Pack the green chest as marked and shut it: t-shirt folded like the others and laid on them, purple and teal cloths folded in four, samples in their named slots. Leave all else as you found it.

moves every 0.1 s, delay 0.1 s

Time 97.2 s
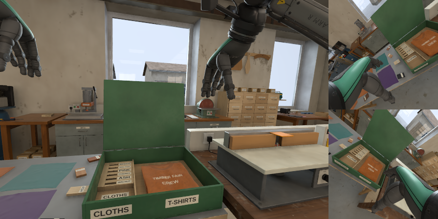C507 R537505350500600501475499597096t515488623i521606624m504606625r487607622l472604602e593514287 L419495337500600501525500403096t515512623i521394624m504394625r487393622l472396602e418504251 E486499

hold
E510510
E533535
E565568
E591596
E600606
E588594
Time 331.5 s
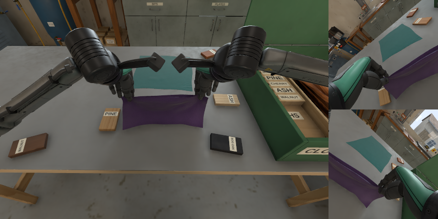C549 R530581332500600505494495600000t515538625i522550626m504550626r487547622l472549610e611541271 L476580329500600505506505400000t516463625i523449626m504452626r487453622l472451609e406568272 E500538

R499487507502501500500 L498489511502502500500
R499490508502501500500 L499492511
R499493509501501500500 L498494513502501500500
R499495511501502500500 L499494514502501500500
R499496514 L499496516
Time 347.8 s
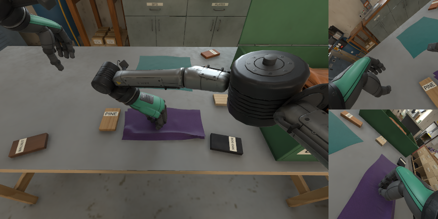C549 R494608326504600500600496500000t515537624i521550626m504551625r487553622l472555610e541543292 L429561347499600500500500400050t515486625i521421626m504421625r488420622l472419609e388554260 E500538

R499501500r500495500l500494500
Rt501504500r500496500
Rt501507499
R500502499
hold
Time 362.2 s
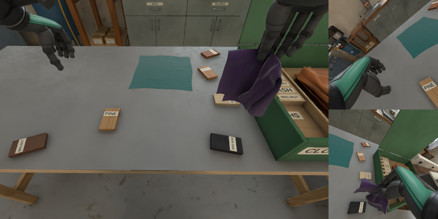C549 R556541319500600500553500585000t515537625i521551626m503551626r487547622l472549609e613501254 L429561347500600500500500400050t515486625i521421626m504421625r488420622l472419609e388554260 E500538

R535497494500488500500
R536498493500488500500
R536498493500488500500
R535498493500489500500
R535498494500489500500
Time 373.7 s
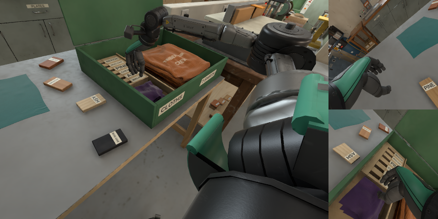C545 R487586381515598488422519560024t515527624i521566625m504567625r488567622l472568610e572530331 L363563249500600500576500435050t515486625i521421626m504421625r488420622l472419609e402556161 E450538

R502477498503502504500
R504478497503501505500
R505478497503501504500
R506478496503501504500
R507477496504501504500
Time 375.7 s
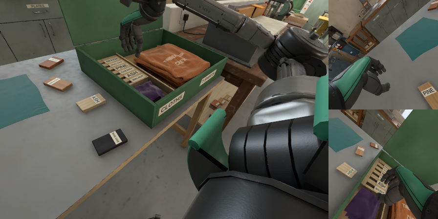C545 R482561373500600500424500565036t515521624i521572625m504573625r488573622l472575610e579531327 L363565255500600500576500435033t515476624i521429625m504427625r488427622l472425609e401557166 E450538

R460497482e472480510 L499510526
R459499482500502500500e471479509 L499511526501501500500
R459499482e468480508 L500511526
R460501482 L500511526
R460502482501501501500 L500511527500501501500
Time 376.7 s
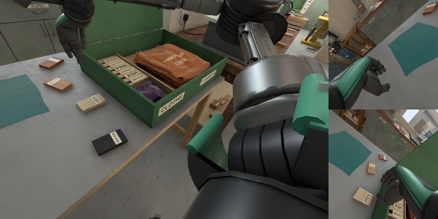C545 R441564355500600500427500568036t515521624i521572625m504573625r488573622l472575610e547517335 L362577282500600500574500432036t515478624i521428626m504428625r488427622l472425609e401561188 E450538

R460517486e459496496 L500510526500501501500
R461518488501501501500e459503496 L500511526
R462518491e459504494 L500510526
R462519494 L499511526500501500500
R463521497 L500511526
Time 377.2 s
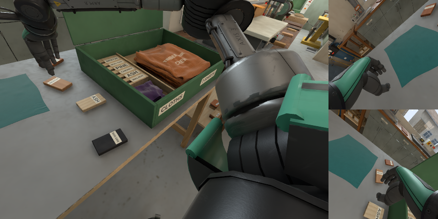C545 R421573349500600501428499569036t515521624i521572625m504573625r488573622l472575610e527515332 L362581295499600500573501432036t515478624i521428626m504428625r488427622l472425609e403560199 E450538

R465522499 L500509525501501501500
R468522501 L500509523501501501500
R472520502 L499508520
R477517503 L500506516
R483513503 L501504512
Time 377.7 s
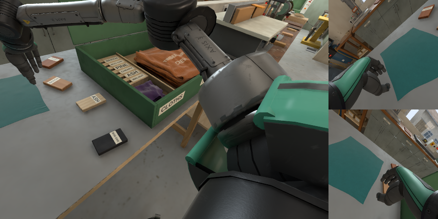C545 R405584349500600500428499569036t515521624i521572625m504573625r488573622l472575610e509521327 L362586307499600500572501430036t515478624i521428626m504428625r488427622l472425609e407559210 E450538

R488509502 L501503509
R494505501 L500502505
hold
hold
hold
hold
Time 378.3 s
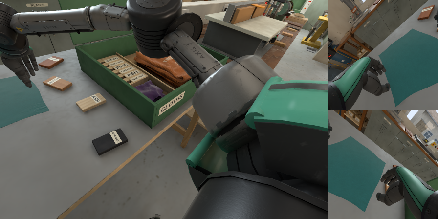C545 R401587350499600501428499569036t515521624i521572625m504573625r488573622l472575610e503525325 L362587310499600501572501430036t515478624i521428626m504428625r488427622l472425609e409558214 E450538

E502500
E517498
E546494
E582490
E614486
E634484
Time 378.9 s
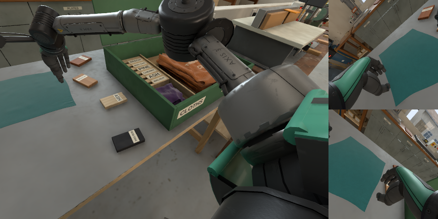C545 R426587367499600501443499582036t515521624i521572625m504573625r488573622l472575610e522525323 L380587335499600501557501418036t515478624i521428626m504428625r488427622l472425609e408558232 E461537

E637484
E624485
E595489
hold
hold
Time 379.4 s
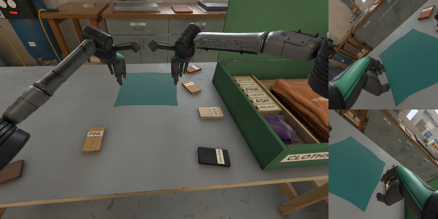C544 R521588384500600501500499600036t515521624i521572625m504573625r488573622l472575610e575526293 L465588385500600501500501400036t515478624i521428626m504428625r488427622l472425609e429559284 E497532

hold
hold
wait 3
B501500500
B506500500
B513500501
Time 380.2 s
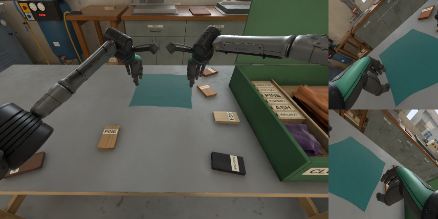C543 R530589383500600501506499600036t515521624i521572625m504573625r488573622l472575610e579526289 L475589387500600501494501400036t515478624i521428626m504428625r488427622l472425609e433559289 E500532

B522500501
B527500501
B530500501
B528500502
B524500502
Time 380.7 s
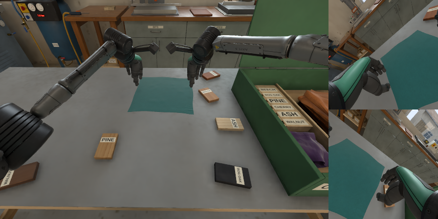C543 R530589383500600501506499600036t515521624i521572625m504573625r488573622l472575610e579526289 L475589386500600501494501400036t515478624i521428626m504428625r488427622l472425609e433559288 E500532

B517500501
B509500500
hold
hold
hold
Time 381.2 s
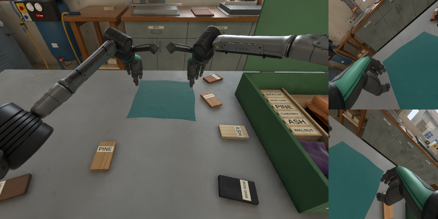C543 R530589383500600501506499600036t515521624i521572625m504573625r488573622l472575610e578526289 L475589386500600501494501400036t515478624i521428626m504428625r488427622l472425609e433559288 E500532

hold
hold
hold
hold
hold
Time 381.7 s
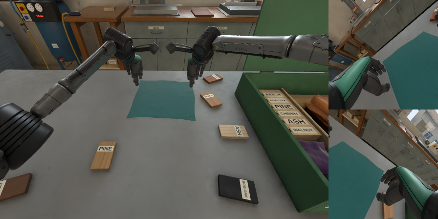C543 R530589383500600501506499600036t515521624i521572625m504573625r488573622l472575610e578526289 L475589386500600501494501400036t515478624i521428626m504428625r488427622l472425609e433559288 E500532

R500502499 L500502500
R500507500 L500507501
R500512500 L501512501
R499515501 L501515501
R499517500500501500500 L501517501500501500500
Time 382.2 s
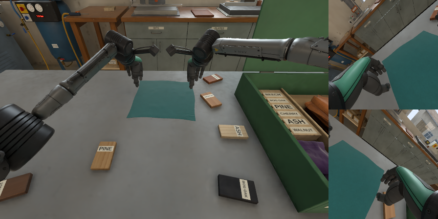C543 R530591383500600501506499600036t515521624i521572625m504573625r488573622l472575610e578527289 L475591387500600501494501400036t515478624i521428626m504428625r488427622l472425609e433560288 E500532

R500518500 L501518501
R500518500 L501518501
R500518500 L501518501
R500518500 L501518500
R501518500 L500518500
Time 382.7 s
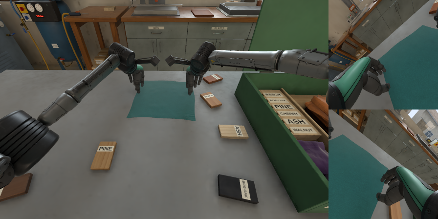C543 R530600383500600501507499600036t515521624i521572625m504573625r488573622l472575610e577531290 L475600388500600501493501400036t515478624i521428626m504428625r488427622l472425609e435563287 E500532

R500517499 L500518499
R500517499 L500517499
R500513500 L500513500
R500510500 L500509500
hold
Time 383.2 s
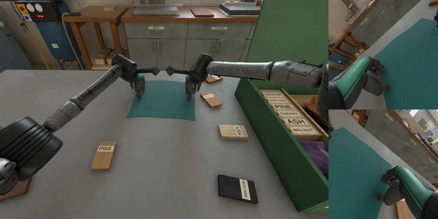C543 R530609383500600501507499600036t515521624i521572625m504573625r488573622l472575610e576536291 L475609388500600501493501400036t515478624i521428626m504428625r488427622l472425609e436567286 E500532

L500504499
hold
hold
R500503500 L499504500i499500499
R500504500m501500500
Rt501499501 Lt501501500
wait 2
R500505499t501505500i500495500m500495500r500495500l500496500 L499504499t501496500i501503500m500505500r500505500l500505500
R500505498 L499504498
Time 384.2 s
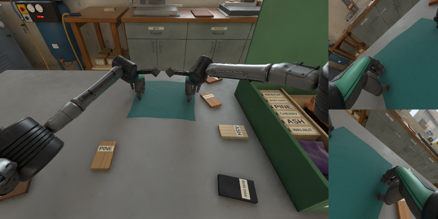C543 R530609384500600501507499600035t514522625i521572625m505572625r488573622l472575610e575536291 L475609388500600502493502400035t515478624i520428625m504428625r488427622l472425609e436567287 E500532

R500505497t501505500i500495500m499495500r500495500 L499504497m500505500r500505500l500505500
R500505497t501505500i500495500m499495500r500495500l500495500 L499504497t500497500i500503500m500505500r500505500l500505500
R500505498t501504500i500495500m500495500r500495500 L500504497t500497500m500505500r500505500l501505500
R501505498t501504500i500495500m500495500r500495500l500495500 L499504497m500505500r500505500l501506500
R500505497t501504500i500495500m500495500r500495500l500494500 L499504497t500498501i500503501m500505500r500505500l500506500
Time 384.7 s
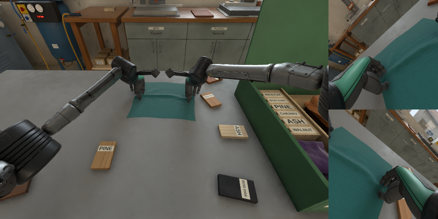C543 R530610382500600501507499600021t514528624i521563625m504564625r488564622l472568610e576536291 L475609387500600502493502400023t514472624i521433625m504436625r488436622l472434609e434568286 E500532

R500505497t501504500i500495500m500495500r500495500l500494499 L499504497t500498501m500505500r500505500l500505500
R500505497t501504500i500495500m500495500r500495500l500494499 L499504497t500497500i500504500m500505500r500505500l500505500
R501505497t501504500i500495500m500495500r500495500l500494500 L499504496t500496500i500506500m500505500r500505500l500506500
R500505496t501504500i500495500m500495500r500495500 L499504496t500496500i500506500m500505500r500505500l500506500
R500505496500501500500t501504500i500495500m500495500r500494500l500495500 L499504497t500497500i500506500m500505500r500505500l500506500
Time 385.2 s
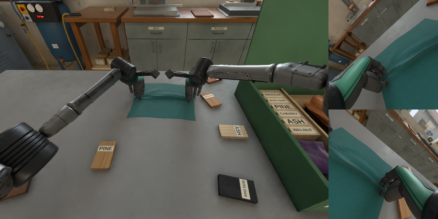C543 R530609381500600501507499600008t514534624i521556626m504557625r488557622l472559609e578535291 L475609385500600502493502400012t515467624i521437626m504443625r488443622l472443609e433569285 E500532

R500505496t501504500i500494500m500495500r500494500l501494500 L499505497t500496500i500507499m500505500r500505500l500506500
Rt501504500i500494499m500495500r500494500l501494500 L499505497t500496500i500507499m500505500r500505500l500506500
R501505498t501504501i500494499m500495500r500495500l500495500 L499504497t500496500i500506500m500505500r500505500
Rt501505500m500495500l500496500 Lt500496500i500505500m500505500r500505500
R501505499t501503499i500496499m500498499 Lt500496500i500506500
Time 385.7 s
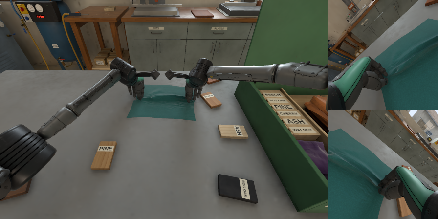C543 R530609380500600502507498600000t515538625i521551626m504551626r488548622l472551609e579535291 L475609384500600502493502400000t515462624i521444626m504450626r488451622l472451610e432570285 E500532

Rt501510497i499492497m500496498 Lt500495500i500507499
Rt502516494i499490496m500494497 Lt500494500i500508498
Rt502518494i499489496 Lt500493499
Lt500495498i499504499m500502499
Lt501490496i499505498m500504498
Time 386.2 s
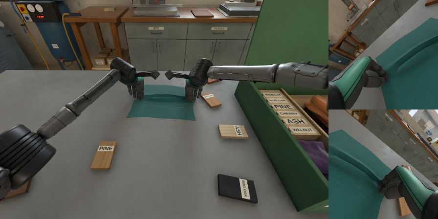C543 R530609379500600502507498600000t515539625i522550626m503549626r488547622l472549610e579534291 L475609384500600502493502400000t515460626i522451625m504452626r488454622l472452610e431570285 E500532

Lt501484494i498508497m500505498
Lt502482494i499508497m501505498
R501502500 L498502501
R501500500 L498500501
R501496500 L498496501
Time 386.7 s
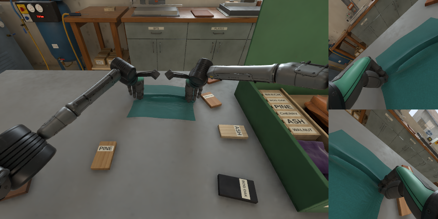C543 R530609379500600501507499600000t515539625i523550626m503549626r488547622l472549610e579534290 L475609383500600502493502400000t514458625i522452625m504454625r488454622l472452610e431570285 E500532

R501492500 L499492500500500500500
R500489500 L499490500
R500489499 L500490499
R500491499i497489496 L500492500
R500493500 L500493500t502485494
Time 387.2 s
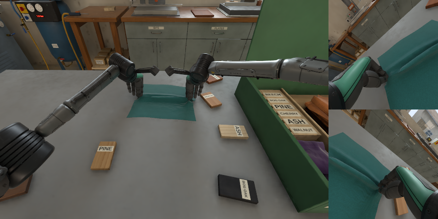C543 R530605379500600501507499600000t514539625i523550626m503549626r488547622l472549610e580532290 L475605383500600502493502400000t514457625i522451625m505454626r488454622l472452610e431569285 E500532

R500495500
hold
R500499500
hold
Lt501500500i499499500m499496500r500496500l500496500
hold
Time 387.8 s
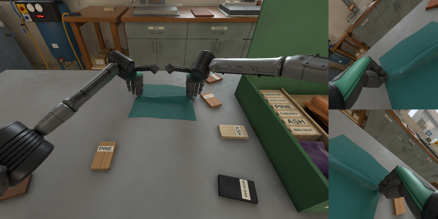C543 R530604379500600501507499600000t514539625i521550625m503549626r488547622l472549610e580531289 L475604383500600501493501400000t514457624i522451625m504454626r488453622l472452610e431568285 E500532

Li499499500r500496500
Li500499500
hold
Lt501497499
Lt501498499
hold
hold
Lt502497499
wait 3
Lm501501499
hold
hold
Lt501496499
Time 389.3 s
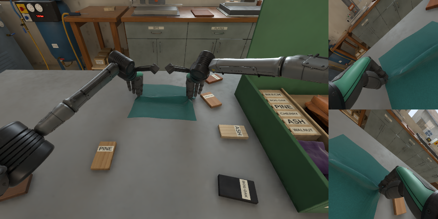C543 R530604379500600501507499600000t514539625i521550625m503549626r488547622l472549610e580532289 L475604383500600501493501400000t513460624i521452625m504450625r488449622l472448610e431568285 E500532

hold
hold
Li501498500
hold
Lt501497499
hold
hold
hold
Lt501496499
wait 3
Lt501497499
hold
Li500496501l500499500
Lt501503500i501492502m499495501r500495500l500494500
L501499499t501512500i502483502m499488501r500488500l500486500
L502499499501500500500t501517500i501478502m500485500r500486500l500484500
Li500483500m500486499
L501500499i499491499r500491500l501493500
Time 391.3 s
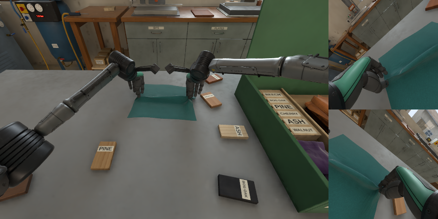C543 R530604379500600501507499600000t514539625i521550625m503549626r488547622l472549610e580532289 L475604383500600502493502400021t514472624i523434627m504437626r488437622l472433610e431568285 E500532

hold
L501499499501500500500t501501500i499500499
L502499499t501500500r500499500
hold
Lt501499500i499501499
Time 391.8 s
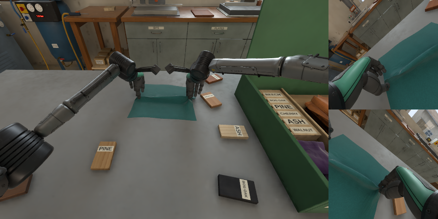C543 R530604379500600501507499600000t514539625i521550625m503549626r488547622l472549610e580532289 L476604383500600503493503400031t515477624i521430626m504431625r488430622l473429610e430569284 E500532

hold
Lt500499500
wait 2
L501503500
L501507500
L500510499
L499511499e497502498
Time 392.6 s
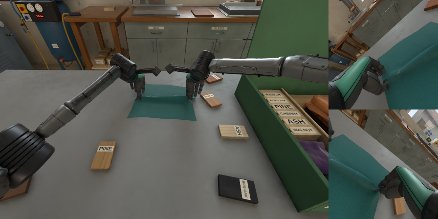C543 R530604379500600501507499600000t514539625i521550625m503549626r488547622l472549610e580532289 L476605383500600503493503400030t515476624i521431625m504431625r488430622l473429610e431569284 E500532

L499510500
L500508500
L501505500
hold
hold
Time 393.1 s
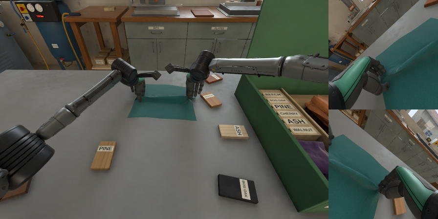C543 R530604379500600501507499600000t514539625i521550625m503549626r488547622l472549610e580532290 L476609383500600503493503400029t514475624i521431625m504431625r488430622l473429610e431570284 E500532

hold
Lt501499500i500501500m500502500r500503500l500502500
L500503499t501496500i500503500m500504500r500505500l500504500
Lr500505500l500504500
Li500503500m500504500r500505500l500505500
Lt501496500i500503500m500504500r500505500l500505500
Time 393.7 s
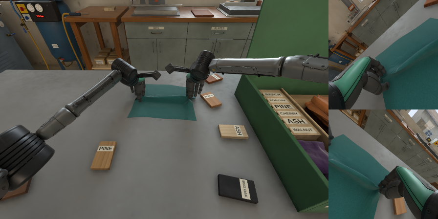C543 R530604379500600501507499600000t514539625i521550625m503549626r488547622l472549610e580532290 L476609383500600503493503400025t514474624i521434625m504435625r488435622l473432610e431570284 E500532

Lt501496500m500504500r500505500l500506500
Lt501495500i501503500m500504500r500505500l500506500
Lt501495500i501503500m500504500r500505500l500506500
Lt501494500i500503500m500504500r500505500l500506499
Lt501494500i500503501m500505501r500506500l500506499
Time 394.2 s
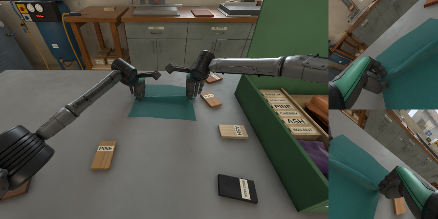C543 R530604379500600501507499600000t514539625i521550625m503549626r488547622l472549610e580532290 L476609383500600503493503400017t514472625i521438625m504441625r488443622l473441610e431570284 E500532

Lt501493499i500503500m500505500r500506500l500506500
Lt501493499i500504500m500505500r500506500
Lt501493500i500506500m500506500r500506500l500505500
Lm500505500
Lt500493500i500505500m500506500
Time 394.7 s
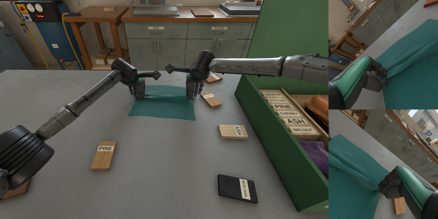C543 R530604379500600501507499600000t514539625i521550625m503549626r488547622l472549610e580532290 L476609383500600503493503400005t515466625i521444626m504448626r487452622l472450609e431570284 E500532

Lt500491499i500506499
Lt500490499i500506499
L499504500t500492499i500506499
Lt501493498
Lt501487496i499505498m501505498
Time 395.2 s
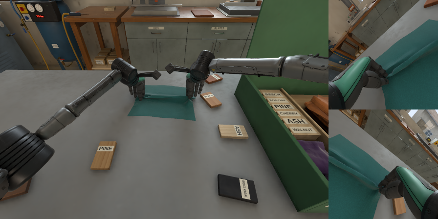C543 R530604379500600501507499600000t514539625i521550625m503549626r488547622l472549610e580532290 L476608383500600503493503400000t514464626i522448626m503450627r488453622l472451609e431570284 E500532

L499505500500500500500t502481494i499507497m501506497
Lt502477492i498509496m501507496
hold
hold
L499504499
hold
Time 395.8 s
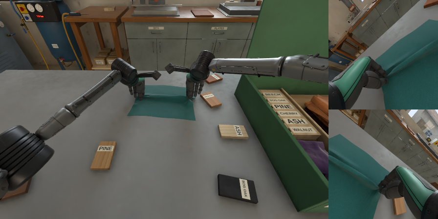C543 R530604379500600501507499600000t514539625i521550625m503549626r488547622l472549610e580532290 L476609383500600504493504400000t514463626i520448626m504450627r488453622l472451609e430570284 E500532

L499504499
hold
L499504498
hold
hold
L499504498
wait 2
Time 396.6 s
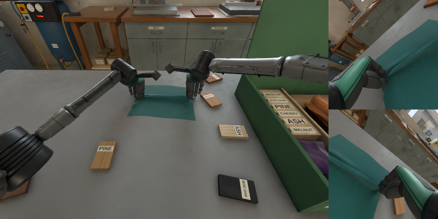C543 R530604379500600501507499600000t514539625i521550625m503549626r488547622l472549610e580531290 L476609382500600504493504400000t514463626i520448626m504450627r488453622l472451609e430570284 E500532

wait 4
L499501499
L499498499
L500493500
L500489501
L500487502
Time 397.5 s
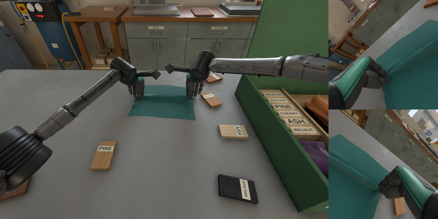C543 R530604379500600501507499600000t514539625i521550625m503549626r488547622l472549610e580531289 L476607382500600503493503400000t514463626i520448626m504450627r488453622l472451609e430570283 E500532

L500487501
L500489501
L500491501
hold
hold
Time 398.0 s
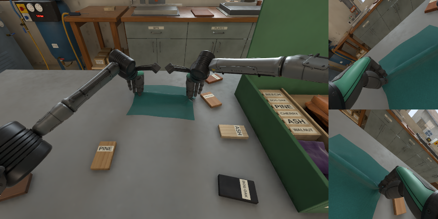C543 R530604379500600501507499600000t514539625i521550625m503549626r488547622l472549610e580531289 L476602383500600503493503400000t514463626i520448626m504450627r488453622l472451609e430568285 E500532

hold
R500498500 L500498500
R500496500 L500495500
R500492500 L500492500
R500490499 L500491499
R500488499501500500500 L500489499
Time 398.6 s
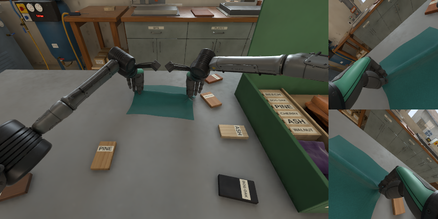C543 R530602379500600501508499600000t514539625i521550625m503549626r488547622l472549610e580531289 L476600383500600503493503400000t514463626i520448626m504450627r488453622l472451609e430567285 E500532

R500487499 L500487499
R500484499 L500485499
R500483499 L500484498
R501482499 L500484498
R501482499501499499500 L500483498
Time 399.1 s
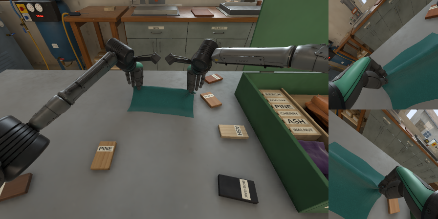C543 R530595378500600502507498600000t514539625i521550625m503549626r488547622l472549610e582528288 L476593382500600504493504400000t514463626i520448626m504450627r488453622l472451609e430565286 E500532

R501482499 L500484498501500500500
R500483498 L501483496
R500482498501500500500 L502482494501499500500
R501481497e504487495 L502481493
R502481496501499500500 L503482492501499500500e495494500
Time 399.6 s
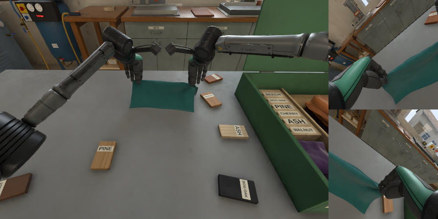C543 R530586378501600504507496600000t514539625i521550625m503549626r488547622l472549610e583524287 L477585380500600505494505400000t514463626i520448626m504450627r488453622l472451609e429563286 E500532

R503480495 L503483491501499500500
R503480493501499500500 L503485489501499500500
R503482491501499500500 L503487489501499500500
R503483491501499500500 L503490489501499500500
R504486491501499500500 L503493489501499499500
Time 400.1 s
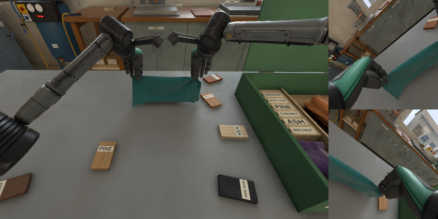C543 R532576375501600506505494600000t514539625i521550625m503549626r488547622l472549610e587518284 L478577376500600507495507400000t514463626i520448626m504450627r488453622l472451609e426561286 E500532

R504489490501498500500 L503496487
R504493489 L503497487501499500500
R503495487501499500500 L503496486
R504496486501499500500 L503497485501498500500
R504497484501499500500 L504497483
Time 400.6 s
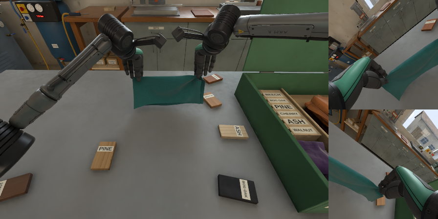C543 R533572370500600508503492600000t514539625i521550625m503549626r488547622l472549610e592516281 L480575369500600509497509400000t514463626i520448626m504450627r488453622l472451609e424563285 E500532

R504498483501499500500 L504498483
R503498483501499500500 L503498484501499500500
R503498484 L502499485
R503499485500499500500 L502500486
R503499487500499500500 L502499488
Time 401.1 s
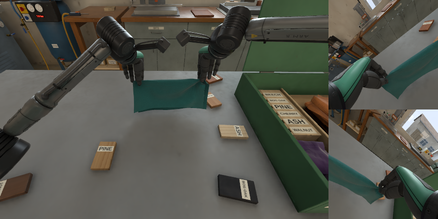C543 R535571362500600510501490600000t514539625i521550625m503549626r488547622l472549610e598514276 L481575361500599510499510401000t514463626i520448626m504450627r488453622l472451609e421565283 E500532

R502499490 L502499491500499500500
R502499493 L501499494
R501500496500499500500 L500500497
L500500499
hold
